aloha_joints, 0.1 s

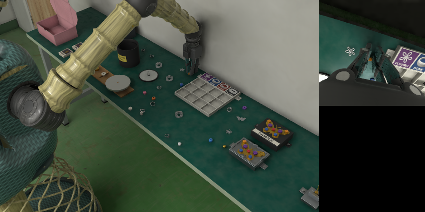R joints 129 14 9 84 -22 -47 17, 860 -296 824, 0 0 -100, -14 -99 0, 12. Torso joints 522. Camera -355 -1189 1923, 55 51 -66, 65 -76 -5
[2.246, 0.248, 0.152, 1.465, -0.379, -0.824, 0.302, 0.11, 0.522]

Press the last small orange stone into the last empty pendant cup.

[2.283, 0.253, 0.148, 1.473, -0.374, -0.852, 0.295, 0.00, 0.523]
